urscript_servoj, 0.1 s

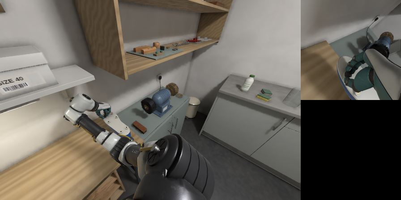R joints 37 14 81 -27 -109 69, 507 -436 1025, 0 0 -100, 3 -100 0, 15, tips 15 31 124, 24 59 125, 6 61 126, -10 41 57, -22 41 51. Torso joints 417. Base. Camera 29 -85 1535, 31 -74 -60, -92 -39 1
servoj([0.6472, 0.2469, 1.4101, -0.4737, -1.9093, 1.2117])
rq_move(216)
set_thumb([0.015, 0.031, 0.124])
set_index([0.024, 0.059, 0.125])
set_middle([0.006, 0.061, 0.126])
set_ring([-0.010, 0.041, 0.057])
set_little([-0.022, 0.041, 0.051])
set_torso([0.417])
set_base([0.000, 0.000, 0.0000])

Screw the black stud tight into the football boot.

servoj([0.5571, 0.3017, 1.5672, -0.3324, -1.8204, 0.9869])
rq_move(191)
set_thumb([0.014, 0.027, 0.124])
set_index([0.024, 0.064, 0.125])
set_middle([0.006, 0.066, 0.126])
set_ring([-0.010, 0.040, 0.061])
set_little([-0.022, 0.040, 0.055])
set_base([0.000, 0.000, 0.0003])
